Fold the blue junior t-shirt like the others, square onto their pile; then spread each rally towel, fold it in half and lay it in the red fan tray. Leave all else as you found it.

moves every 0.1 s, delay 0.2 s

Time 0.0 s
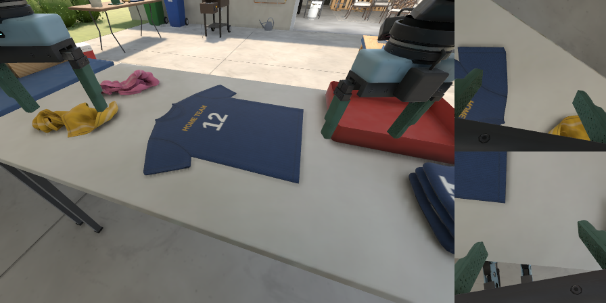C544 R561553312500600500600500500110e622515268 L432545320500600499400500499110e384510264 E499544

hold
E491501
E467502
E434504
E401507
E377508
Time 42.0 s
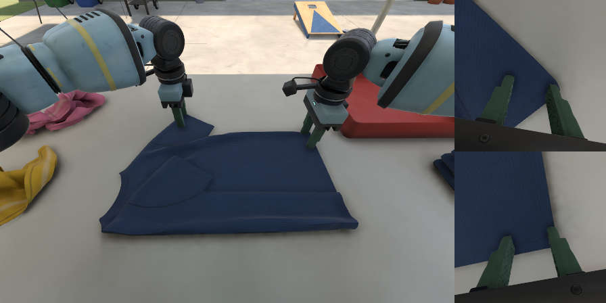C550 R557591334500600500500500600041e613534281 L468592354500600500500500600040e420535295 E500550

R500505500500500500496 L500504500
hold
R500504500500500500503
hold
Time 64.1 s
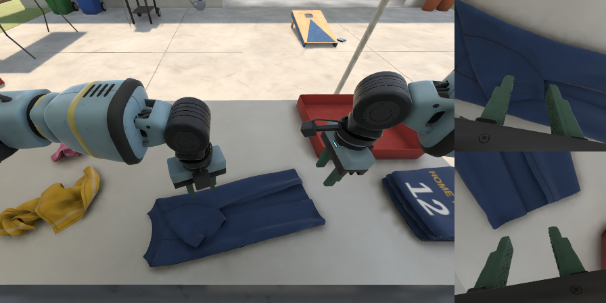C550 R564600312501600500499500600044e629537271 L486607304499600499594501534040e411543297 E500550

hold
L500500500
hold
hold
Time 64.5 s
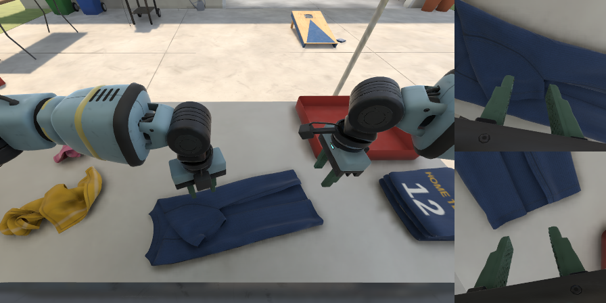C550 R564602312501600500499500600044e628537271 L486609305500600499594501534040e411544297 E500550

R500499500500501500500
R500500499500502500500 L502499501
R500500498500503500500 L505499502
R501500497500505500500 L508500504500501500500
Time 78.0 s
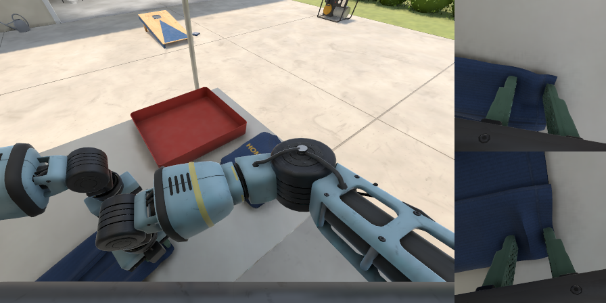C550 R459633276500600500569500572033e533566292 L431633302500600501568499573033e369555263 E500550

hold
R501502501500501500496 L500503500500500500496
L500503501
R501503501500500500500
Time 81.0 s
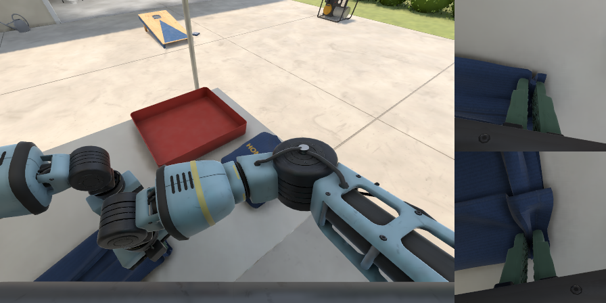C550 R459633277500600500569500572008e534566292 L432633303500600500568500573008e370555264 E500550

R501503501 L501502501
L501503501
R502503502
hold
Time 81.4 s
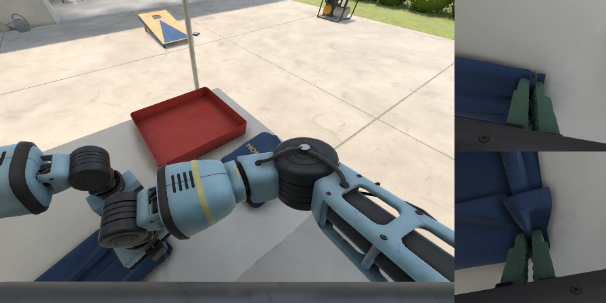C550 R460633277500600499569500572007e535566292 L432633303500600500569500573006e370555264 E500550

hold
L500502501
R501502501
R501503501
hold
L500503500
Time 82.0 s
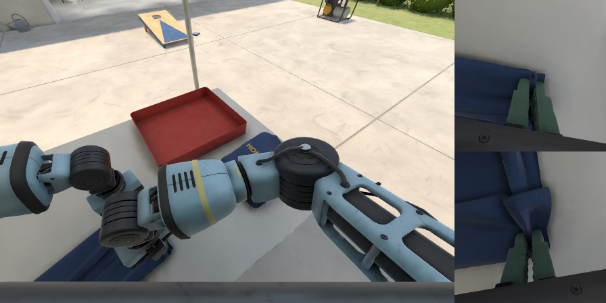C550 R460633277500600499569501572007e535566292 L432633303500600500569500573006e370555265 E500550

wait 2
R502501502 L501501501
R503498503 L503498503
R504495504 L504494505
R505491505500501500500 L505490506
R507487506 L508486507500501500500
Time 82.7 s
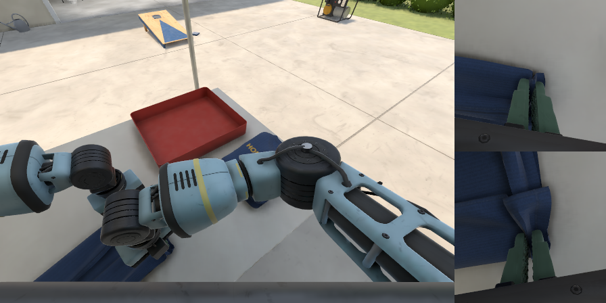C550 R461633277500600500569500572007e535566293 L433633303500600500569500573006e370555265 E500550

R509484508 L510483508
R511481509500501499500 L513480510499501500500
R513479510 L514479511499502500500
R514479509500502500500 L516479511
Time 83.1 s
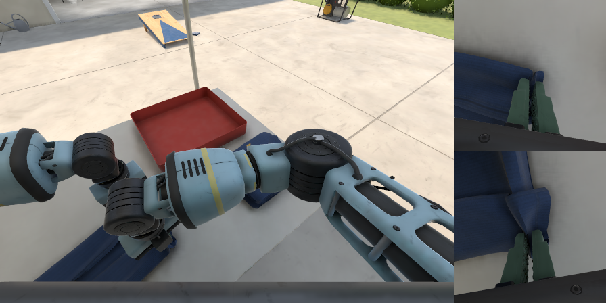C550 R463627280500600500570500572007e539563294 L436627306500600500569500572006e372553268 E500550

R515479509 L517478511500502500500
R516478509500502500500 L517478511500502500500
R516478510 L517478511500502500500
R516479510500502499500e515485506 L517480511500502500500
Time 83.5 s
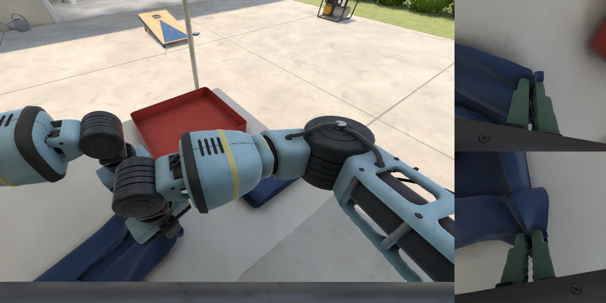C550 R470617284500600500572500570007e545559297 L444617312500600500572500570006e377551274 E500550

R516479510500502499500 L518479512e514488515
R516480509500502500500 L518480511500502500500
R517481510500502500500 L519480512
R518482510 L519483512500502500500
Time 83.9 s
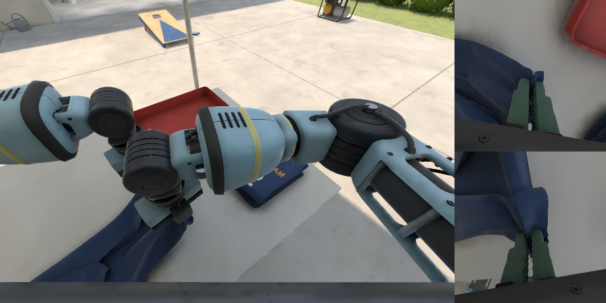C550 R477607289501600500574500568007e552552300 L451607317500600500573500568006e383546280 E500550

R517482510500502500500 L520482512500502500500
R518483510500503500500 L520482512500502500500
R519483510 L521483511500502500500
R519484509500502499500 L521484511500503500500
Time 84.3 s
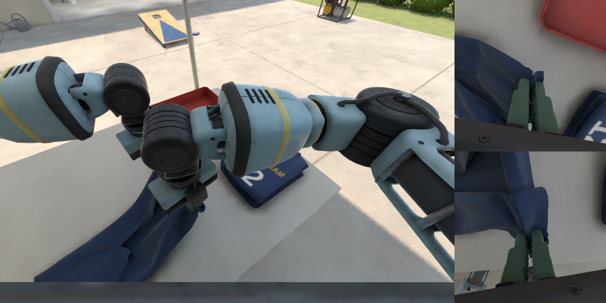C550 R485599293500600500576500565007e560548301 L460599322500600500575500566006e390543286 E500550

R519485509500503499500 L522484511500503500500
R520485510500503500500 L522485511500502500500
R520486509500502500500 L522486511501502500500e523491511
R519487508500502500500 L522487511501502500500e521490509
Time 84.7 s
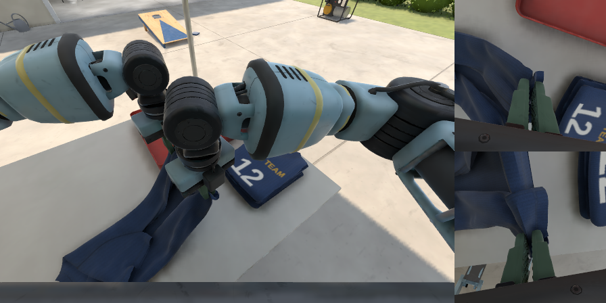C550 R493592297501600500578499562007e568545301 L469592327500600499578500563006e399540292 E500550

R517489507500502500500 L519489509500502500500
R514491506 L515492507500502500500
R510493505500501500500 L512493506
R507496503500501499500 L508495504500501500500
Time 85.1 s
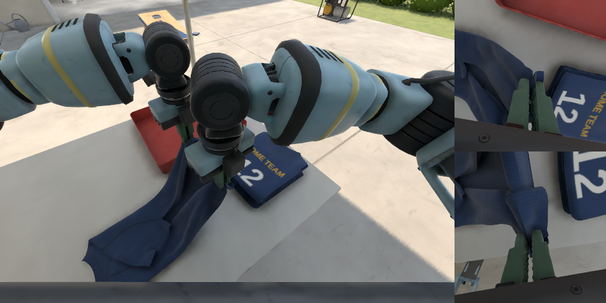C550 R501587300500600500580500560007e576542300 L477587331500600499579500561006e408536296 E500550

R505497502500501499500 L505497503
L503499501
L501500500
hold
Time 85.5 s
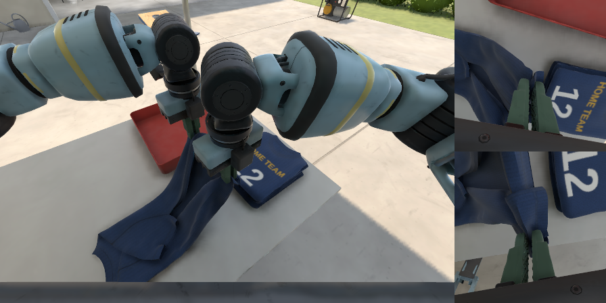C550 R504585302501600500580499559007e579541300 L481585333500600499580500560006e413535297 E500550

hold
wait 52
B501498500
B504493500
B509485500
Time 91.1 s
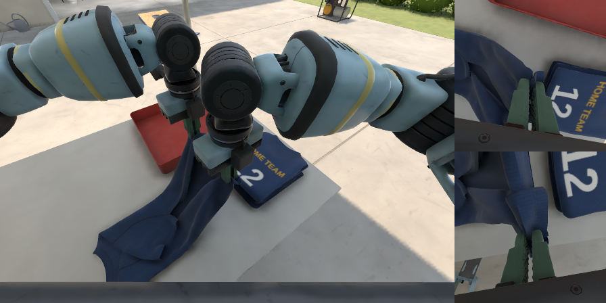C550 R504585302501600500580499559007e579541300 L481586332500600500580500560006e413535297 E500550

B514477500
R503501502 B518472500
B520469500
B519470500
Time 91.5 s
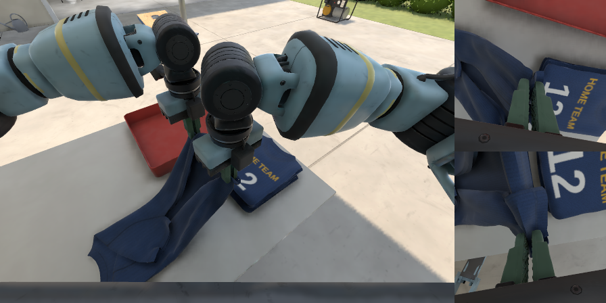C550 R504585302501600500580499559007e580541300 L481586333500600500580500560006e413535298 E500550

B517473500
B514478500
B509485500
B504493500
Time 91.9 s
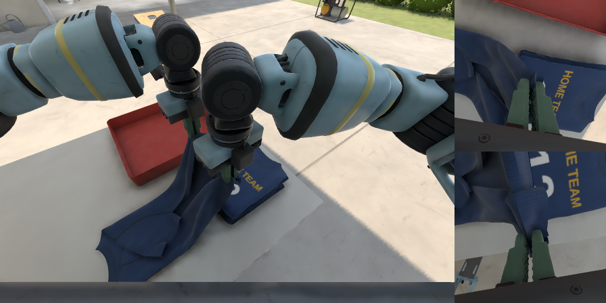C550 R504585302501600500580499559007e579541300 L481586332500600499580500560006e412535297 E500550

hold
hold
hold
hold
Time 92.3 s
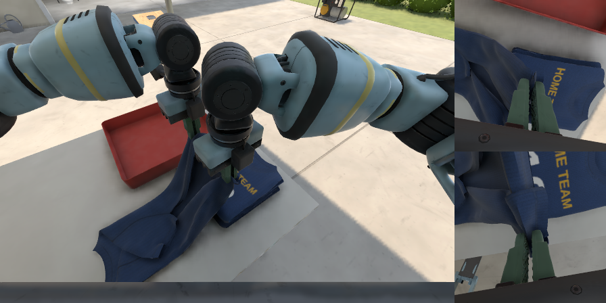C550 R504585302501600500580499559007e580541300 L481586332500600500580500560006e413535298 E500550

hold
hold
hold
hold
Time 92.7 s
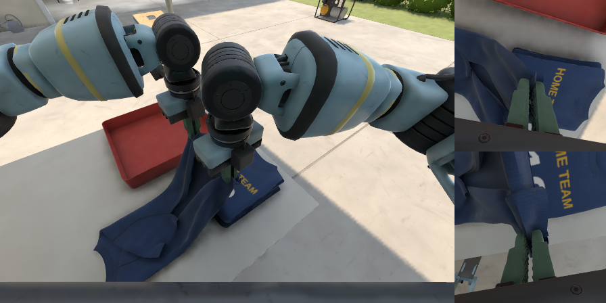C550 R504585302501600500580499559007e579541300 L481586332500600500580500560006e413535297 E500550

hold
R502501501 L502501501
R504503502 L504502502
R506505503 L507505503
R509507505 L509507505
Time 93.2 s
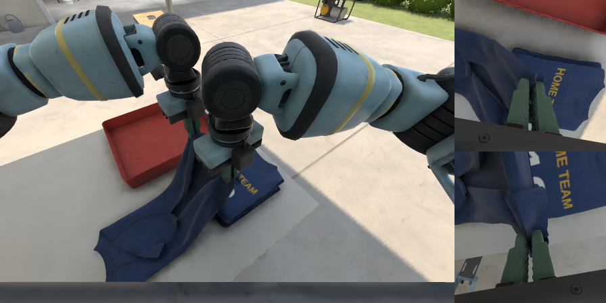C550 R504585302501600500580499559007e580541300 L481586333500600500580500560006e413535297 E500550

R512509507 L512509507
R514511508 L514511508
R515512509 L516513508501501500500
R515513509 L516513509
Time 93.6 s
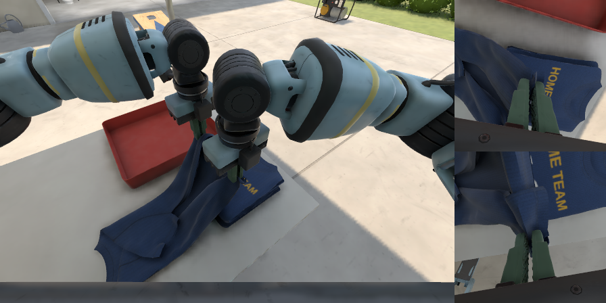C550 R508588304501600500580499559007e584543299 L485588335500600499580500560006e417537299 E500550

R515514509500501501500 L516513509
R515514509 L515514509
R515515509 L515515509
R515515509 L515515509
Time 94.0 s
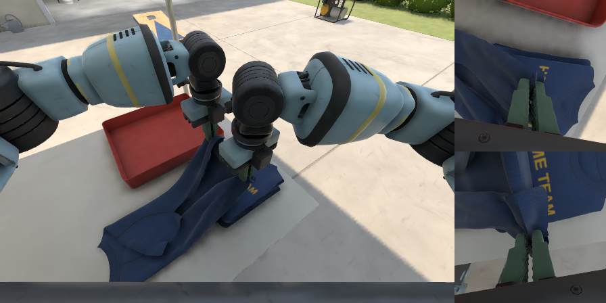C550 R513593307501600500580499559006e590547297 L491593338500600500580500559006e425540301 E500550

R514515509 L514516509
R514515509 L514516509
R514516508 L514516508
R513517508 L514516508
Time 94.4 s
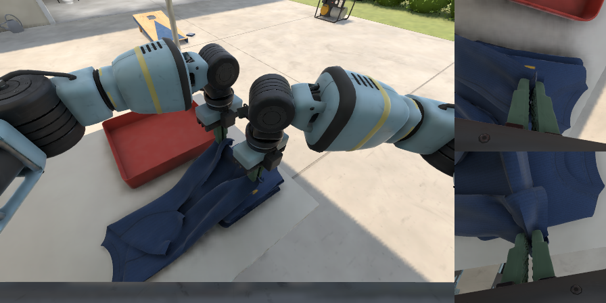C550 R521601311500600500581500559006e596550295 L498601342500600500581500559006e433544302 E500550

R513517508 L513516509e519505500
R513516508 L512517508
R512517508e509504495 L512517507
R511516507 L511516507
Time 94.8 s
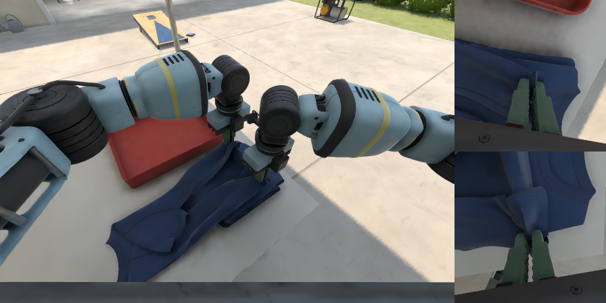C550 R526608315500600500581500559006e600554293 L504608346500600500581500559006e441547302 E500550

R509514506 L509514506
R507512504 L507512504
R504508503 L505508503
R503506502 L503505502
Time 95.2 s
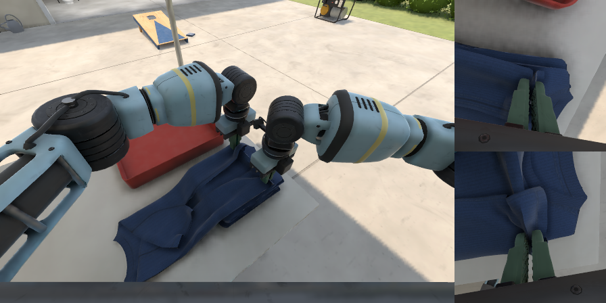C550 R531615318500600500581500559007e603556291 L509615349500600500581500559006e449551301 E500550

L501503502
hold
hold
hold
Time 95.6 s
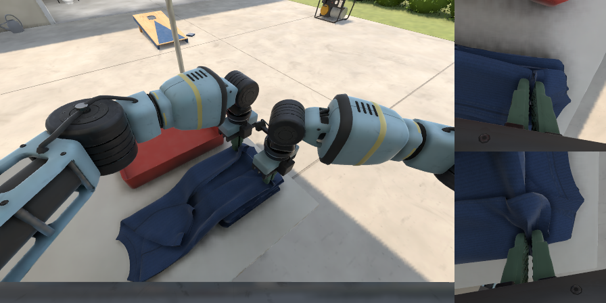C550 R533617319500600500581500559007e604557290 L510617349500600500581500559006e452552301 E500550

R501502501500500500504 L500500500500500500510
R501501501 L501500501500500500504
R502501501500500500504 L502500502500500500507
R502500501
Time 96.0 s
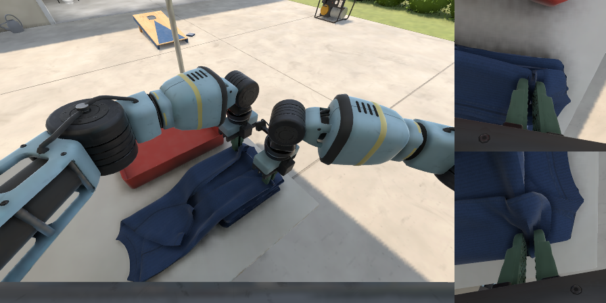C550 R533617319500600500581500559011e604557290 L510617349500600500581500559014e452552301 E500550

R502500501500500500504 L502500501500500500506
R502500502 L502500501
R501501502500500500504 L502501501500500500505
R501501501 L501501502
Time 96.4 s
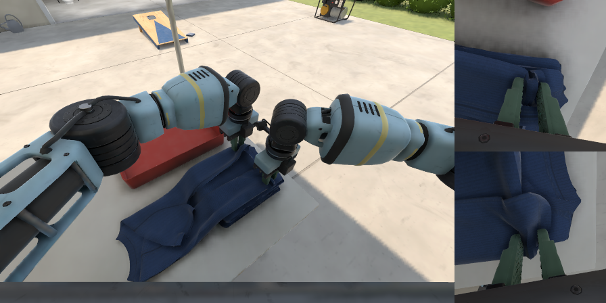C550 R533617319500600500581500559019e605557290 L511617350500600500581500559018e453552300 E500550

R502501501500500500504 L501501502500500500504
L502501501
R502501501500500499504 L502502501500500500504
R502501501 L502502501
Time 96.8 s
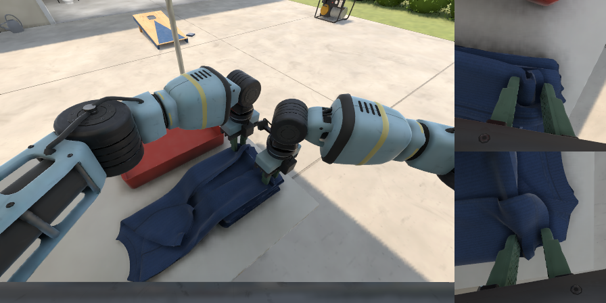C550 R534617320500600500581500559027e605557289 L512618351500600500580500559027e454553300 E500550

R502501502500500500504 L502501501500500500505
L502501501
R502501501500500500505 L502501501500500500504
R502501501 L502501502
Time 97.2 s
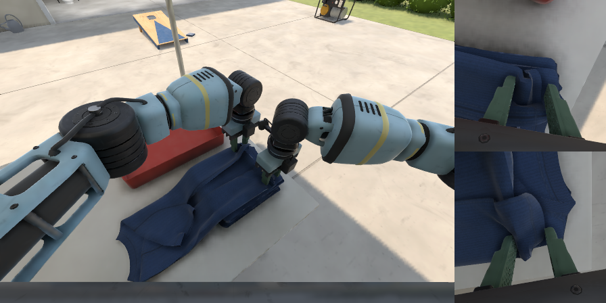C550 R535618320500600500581500559035e605557289 L512618351500600500581500559036e456553300 E500550

R501501501
R501501501500500500497
hold
R500500500500500500509
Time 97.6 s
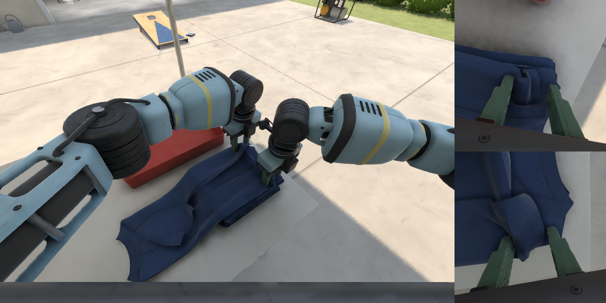C550 R535618321500600500581500559040e606557289 L513618351500600500581500559041e458553299 E500550

hold
hold
R500501501
hold
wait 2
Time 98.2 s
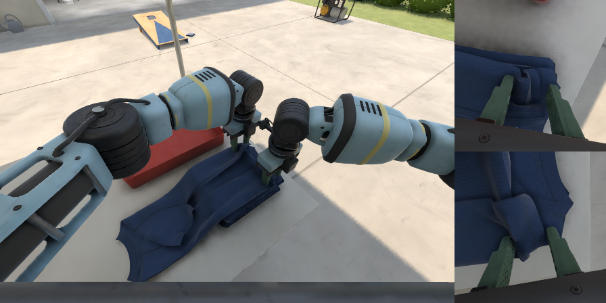C550 R535618321500600500581500559040e606558289 L513618351500600500581500559041e458553299 E500550

R500496500 L500496500
R500490499 L500490500500501500500
R499483499500501500500 L499482499
R497478498 L498477498501501500500
R495478496500501500500 L496476497501501500500
R492481494 L493480495
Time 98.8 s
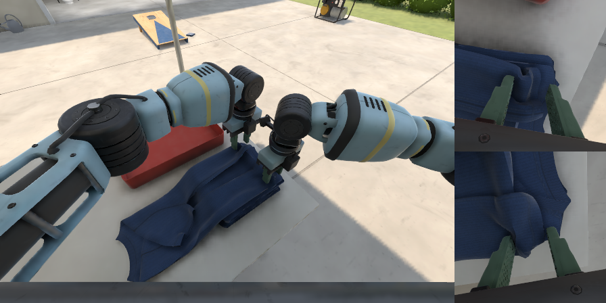C550 R535615320500600500581500559039e606556289 L513615351500600500581500559040e456551300 E500550

R489483492500501499500 L490483493
R485484490 L486485490499501500500
R480486486 L481486487
R477488484 L477488484e466490502
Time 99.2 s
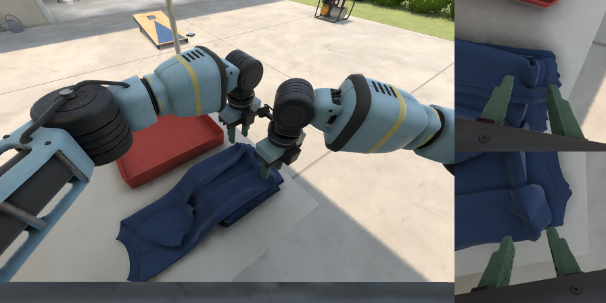C550 R532605318500600500582500558039e604552291 L510605349500600501582500558040e450546301 E500550

R474491482500501500500e482494509 L474491482
R474494482 L474494482500501500497
R479497485 L479496486
R486499490 L486499490
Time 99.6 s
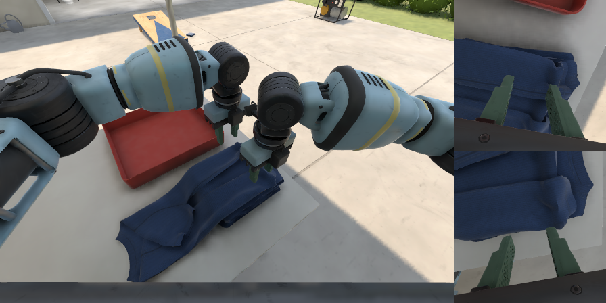C550 R522599311501600500582499557039e597550294 L501600343500600501582500557040e436543302 E500550

R494500495 L493501495
L498501498
hold
hold
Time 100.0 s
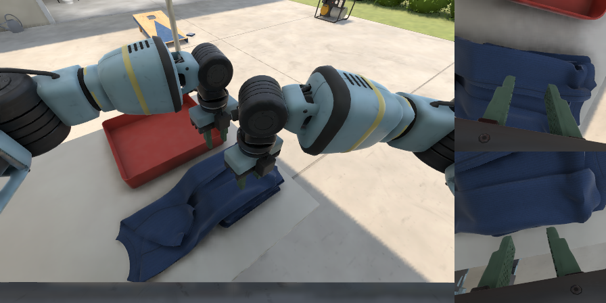C550 R516598307501600500582499557039e592549296 L494598338500600501583499556037e427542301 E500550

R499500500 B499501500
B496505500
B491513499
B486521499
B482526499
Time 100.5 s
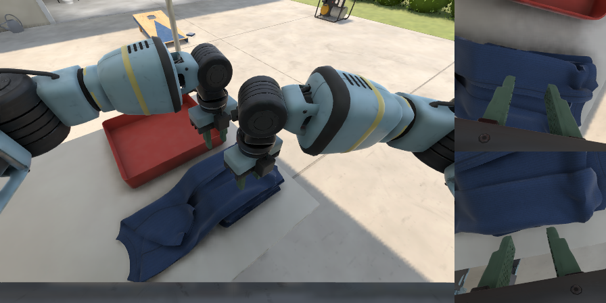C550 R515599307500600500582500557039e591549296 L494599338500600501583500556037e426542301 E500550

B481527499
B483524499
B488517499
B495507500
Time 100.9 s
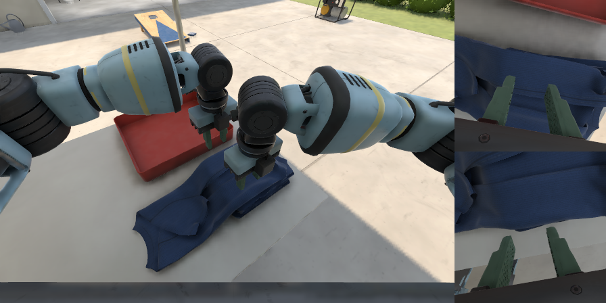C550 R516598307501600500582499557039e592549297 L494598338500600501583500556037e427542301 E500550

hold
hold
hold
hold
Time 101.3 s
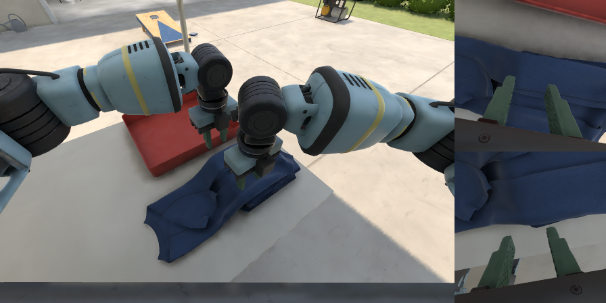C550 R516598307501600500582499557039e592549297 L494598338500600501583499556037e427542301 E500550

hold
hold
hold
R497500498 L497500498
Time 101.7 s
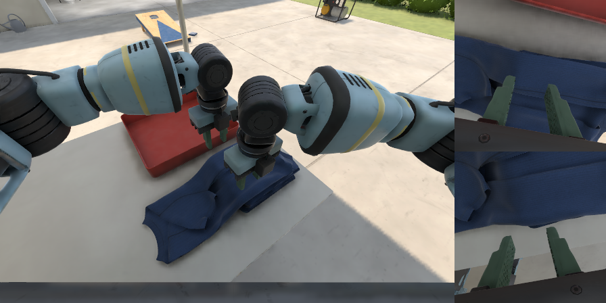C550 R516598307501600500582499557039e592549297 L494599338500600501583500556037e427542301 E500550

R493500495500499500500 L493500495500501500500
R488501492 L488501491
R484501489501498500497 L483502487499502499500
R478502485501497501500 L477503483499503499500
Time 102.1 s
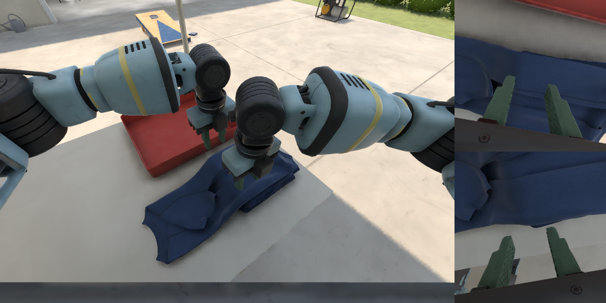C550 R514598306501600500582500557039e590549297 L493599337500600501583500556037e425542301 E500550

R474504482501497501500 L473504481499503500500
R472506480501496501500 L472505479499503500500
R471507480501496501500 L472507479498503499500
R472508481501496501500 L472508480498503499500e468502486
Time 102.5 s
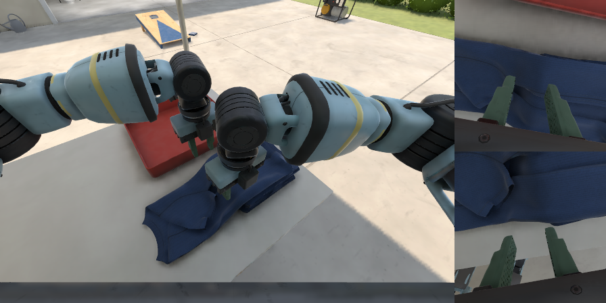C550 R505600300500600501580499560036e582550299 L484600330501600500585499553037e414544298 E500550

R473509482501496501497 L473510480498503499497
R473511482501496501500 L475510481499504499500
R474512482501497501500 L476511482499504500500
R475511483501497501500e473504499 L476512483499503500500
